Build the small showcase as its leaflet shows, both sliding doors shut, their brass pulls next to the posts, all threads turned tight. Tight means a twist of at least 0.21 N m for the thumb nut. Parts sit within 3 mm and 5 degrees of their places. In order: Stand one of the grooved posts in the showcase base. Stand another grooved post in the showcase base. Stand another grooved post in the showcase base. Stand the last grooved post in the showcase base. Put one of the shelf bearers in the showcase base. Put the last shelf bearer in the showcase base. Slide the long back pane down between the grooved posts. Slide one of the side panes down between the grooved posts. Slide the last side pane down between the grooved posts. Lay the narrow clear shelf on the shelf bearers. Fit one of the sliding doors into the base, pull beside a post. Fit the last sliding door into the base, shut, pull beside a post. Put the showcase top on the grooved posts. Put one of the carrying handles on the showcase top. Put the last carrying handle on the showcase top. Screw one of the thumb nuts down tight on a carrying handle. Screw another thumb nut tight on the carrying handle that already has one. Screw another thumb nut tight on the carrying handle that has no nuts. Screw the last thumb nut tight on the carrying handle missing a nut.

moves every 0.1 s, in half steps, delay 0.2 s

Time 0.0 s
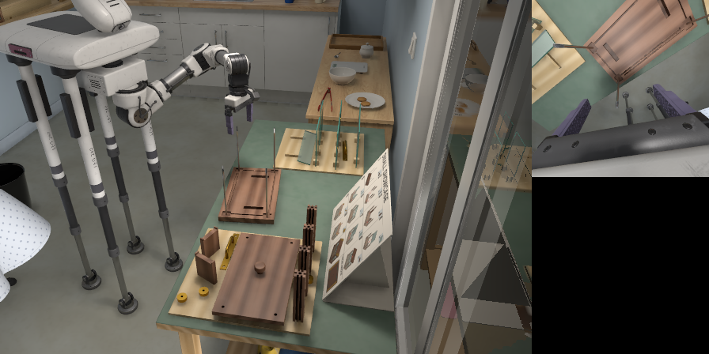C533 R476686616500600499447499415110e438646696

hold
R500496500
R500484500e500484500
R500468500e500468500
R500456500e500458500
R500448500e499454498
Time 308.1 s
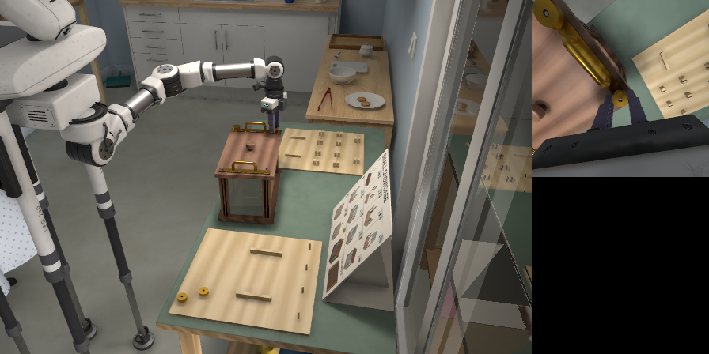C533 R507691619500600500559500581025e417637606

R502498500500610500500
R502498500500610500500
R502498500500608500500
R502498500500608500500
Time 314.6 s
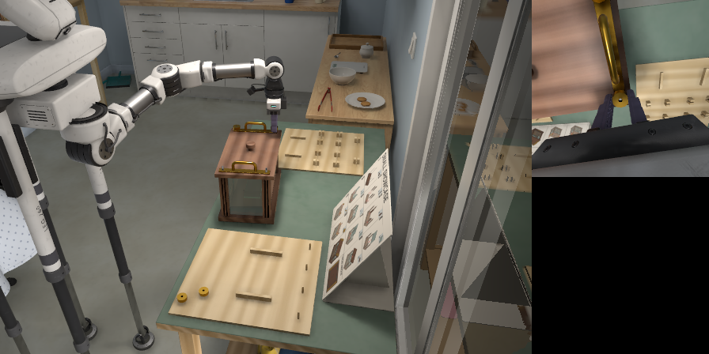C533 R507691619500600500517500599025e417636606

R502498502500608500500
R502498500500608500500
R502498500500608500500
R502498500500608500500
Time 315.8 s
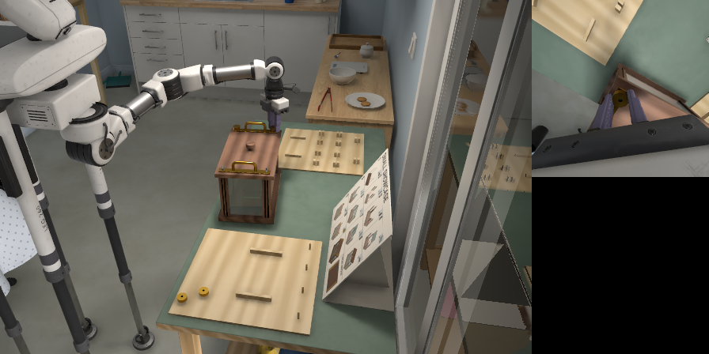C533 R507691619500600501552501414025e417640607

R500500500500512500500
hold
hold
hold
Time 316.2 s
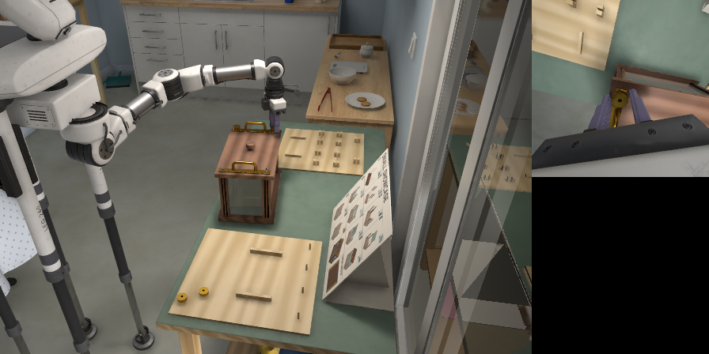C533 R507691618500600501532501405032e418640607

hold
R500500500500484500500
R500500500500464500500
R500500500500434500500
R500500500500406500500
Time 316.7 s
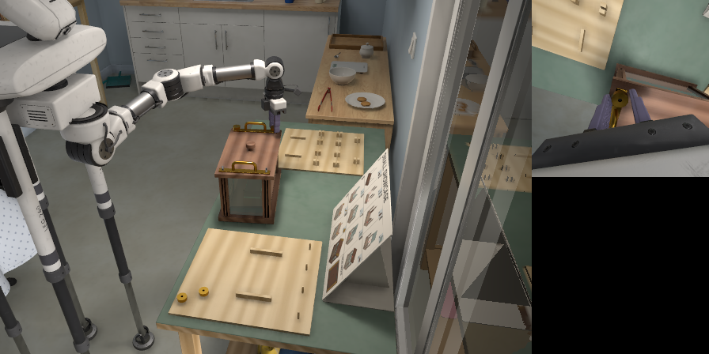C533 R507691618500600501540501408032e417640607

R500502500500394500500
R500502500500392500500
R502500502500392500500
R502498502500392500500
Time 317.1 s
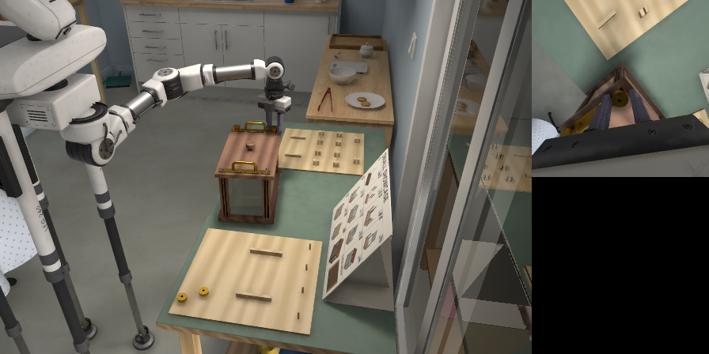C533 R507691618500600501590500455032e417640607

R500500500500392500500
R498500500500390500500
R498500502500390500500
R500500502500392500500
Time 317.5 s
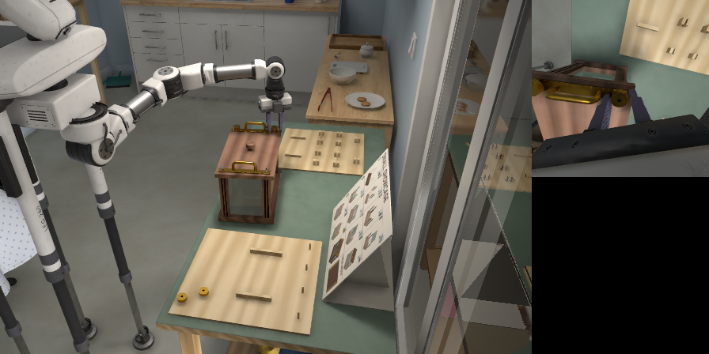C533 R507691619500600501594500535032e418638606

R500500500500392500500
R500500500500392500500
R498500500500392500500
R498500500500392500500
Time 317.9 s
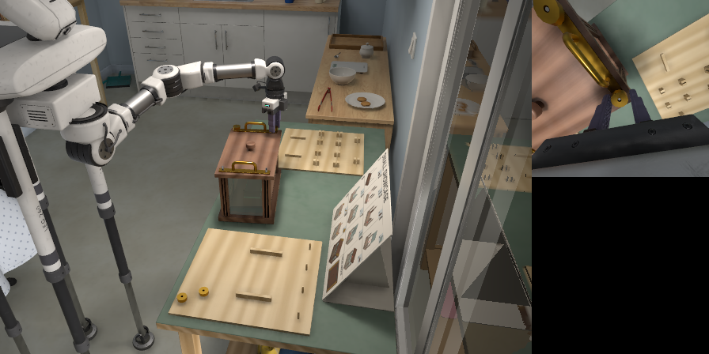C533 R507691619500600500538500593032e418637606

R500500500502392500500
R500500500500392500500
R500500498500392500500
R500500500500392500500
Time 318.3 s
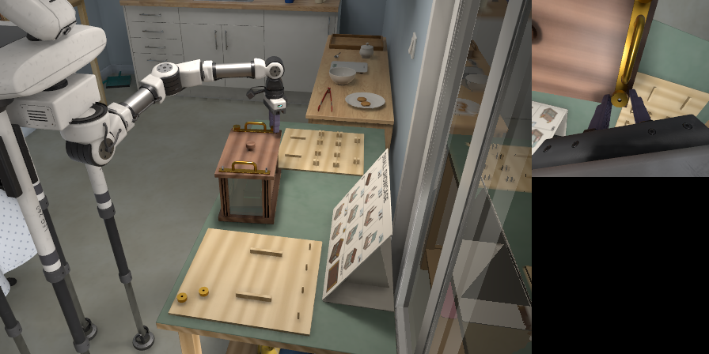C533 R507691619500600500458500591032e417635606

R500498500500392500500
R500498500500392500500
R500500498500392500500
R500500498500392500500
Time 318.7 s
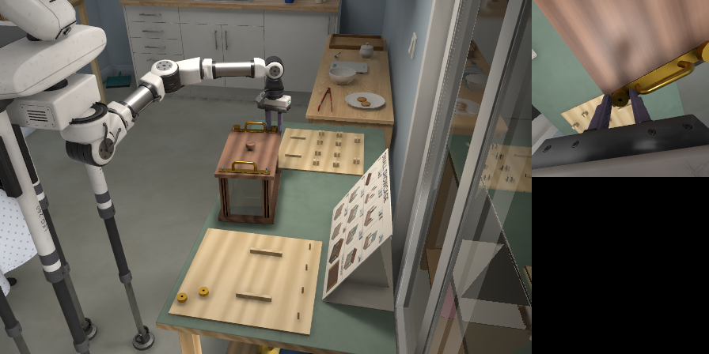C533 R507691619501600500405501531032e417633605

R500500500500392500500
R500500500500392500500
R500500500500392500500e502494498
R500500498500394500482
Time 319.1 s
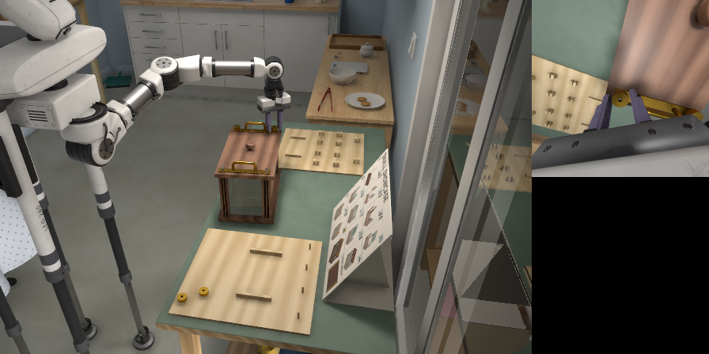C533 R507691619501600500413501452032e417630605

R500500498500414500500
R500500500500438500500
R500500502500466500500
R500500500500492500500
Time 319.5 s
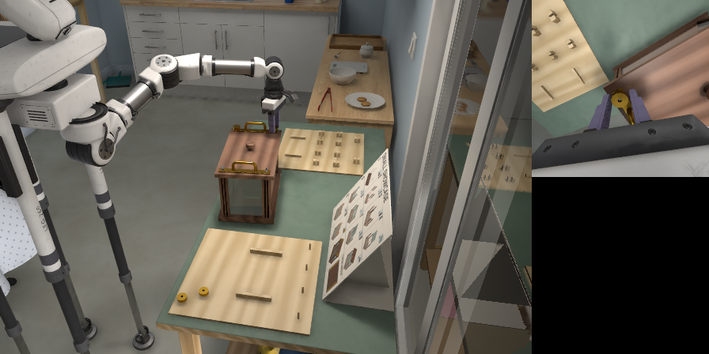C533 R507691618501600501465501406032e417628604

R500500498500514500500
R500500498500534502500
R500500500500568502500
R500500500498596500500
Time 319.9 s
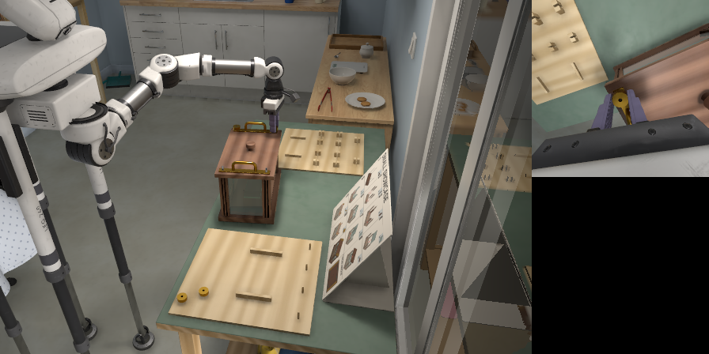C533 R507691619501600501467501406025e417627604

R500500500498606500500
R500500500500608500500
R500500500500608500500
R500500500498608500500
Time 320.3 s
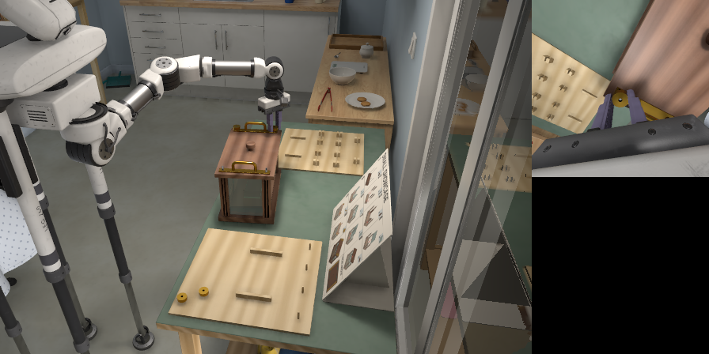C533 R507691619501600501414501450025e417630605

R500498500500608500500
R500498500500608500500
R500498500500610500500
R500498500500610500500
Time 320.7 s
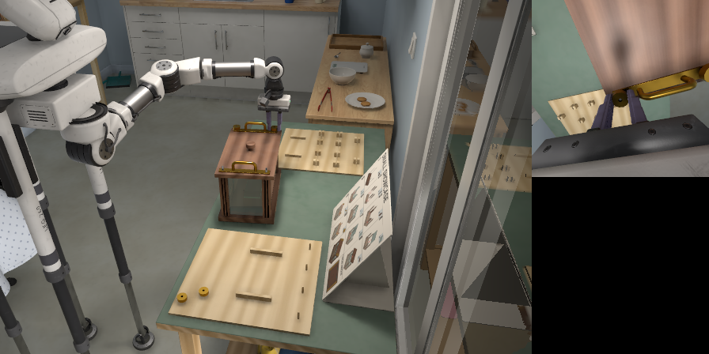C533 R507691619501600500404501529025e417632605

R500498500500608500500
R500498502500608500500
R500498502500608500500
R500498502500608500500
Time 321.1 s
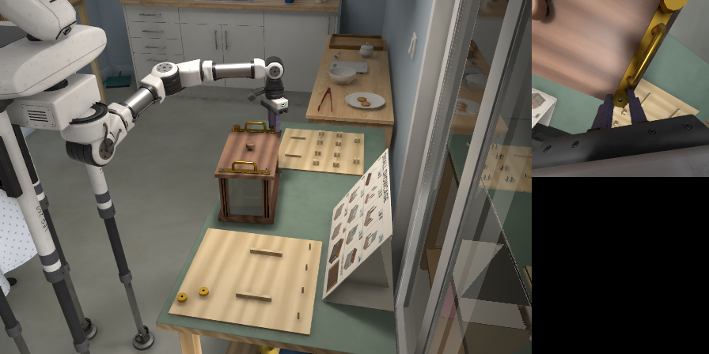C533 R507691619500600500456500590025e417635606

R500498502500608500500
R502498502500608500500
R502498502500608500500
R502498502500608500500
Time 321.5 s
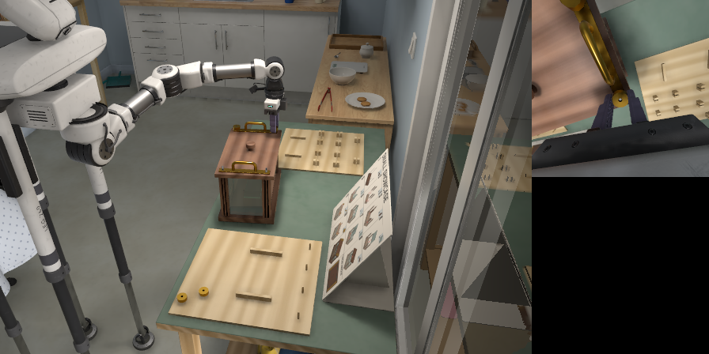C533 R507691619500600500526500596025e417637606

R502498502500608500500
R502498500500608500500
R502498500500608500500
R502498500500608500500
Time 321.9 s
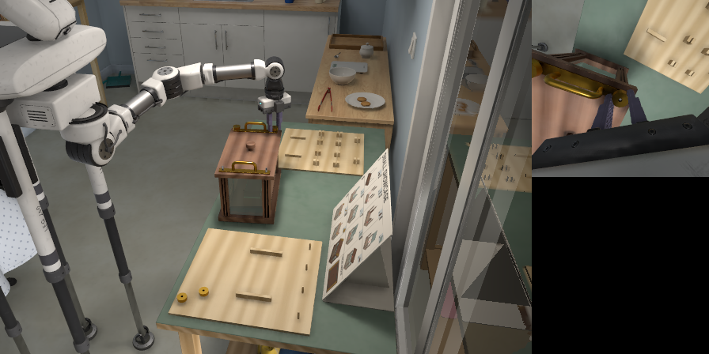C533 R507691619500600501593500537025e417638606

R502498500500610500500
R502498500500610500500
R502498500500608500500
R502498500500604500510
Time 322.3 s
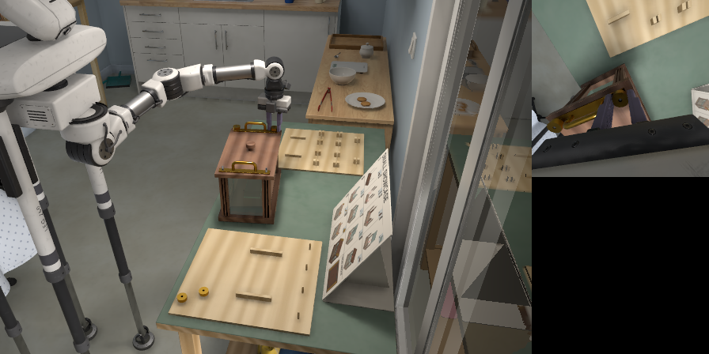C533 R507691619500600501590500457025e417640607

R502498500500586500507
R502498500500562500500
R502498498500534500500
hold
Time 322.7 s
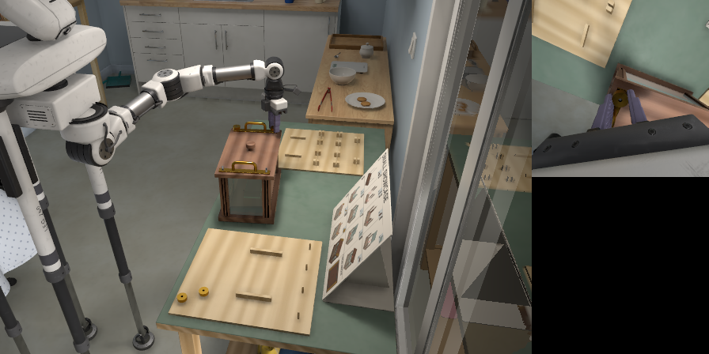C533 R507691619500600501541501409028e417641607

hold
R500500500500500500500
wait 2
R500500500500484500500
R500502500500464500500
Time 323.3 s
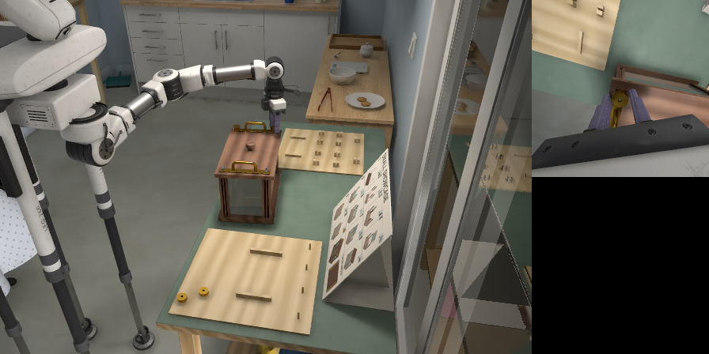C533 R507691618500600501532501405032e417641607

R500502500500434500500
R500500500500406500500
R500500502500394500500
R500500502500392500500
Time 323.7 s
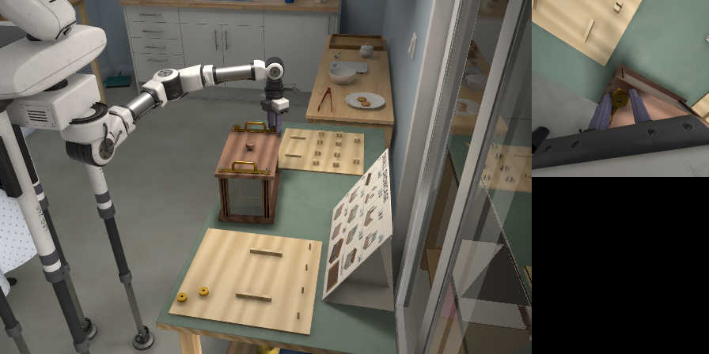C533 R507691618500600501565501424032e417640607

R500500500500392500500
R500500500500392500500
R500500502500392500500
R500500502500392500500
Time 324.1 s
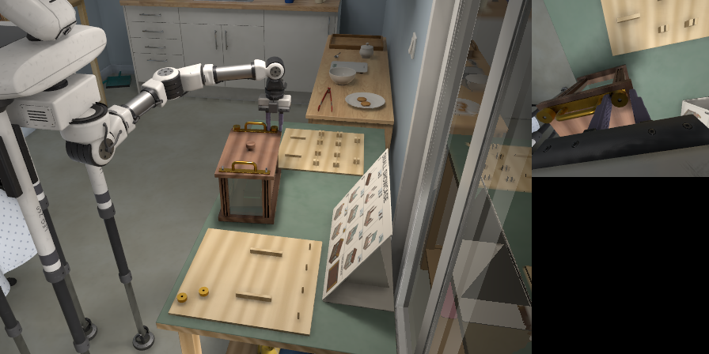C533 R507691618500600501600500495032e418639606

R500500500500392500500
R500500500500392500500
R500500500500392500500
R498500502500392500500
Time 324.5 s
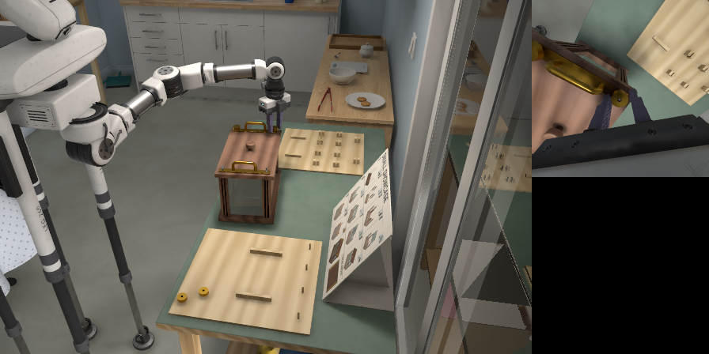C533 R507691619500600500572500570032e418638606

R498500500500392500500
R500500500502392500500
R500500500502392500500
R498500500500392500500
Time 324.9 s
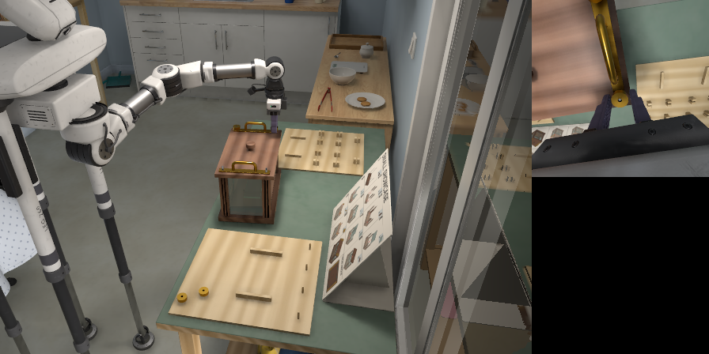C533 R507691619500600500498500600032e418636606

R498500500500392500500
R500498500500392500500
R500500498500392500500
R500500498500392500500
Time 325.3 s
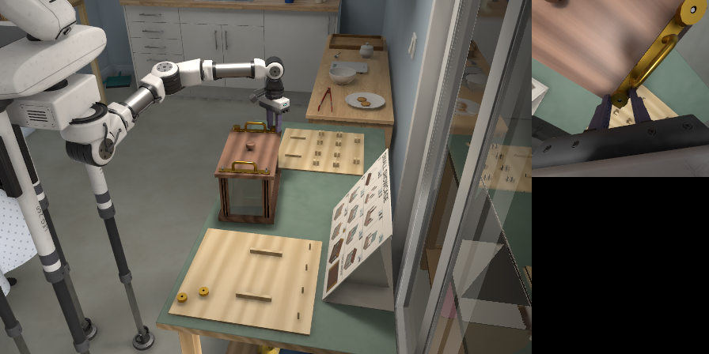C533 R507691619500600500425500567032e417634606

R500500500500392500500
R500500500500392500500
R500500500502392500500e500494498
R500500498500392500500
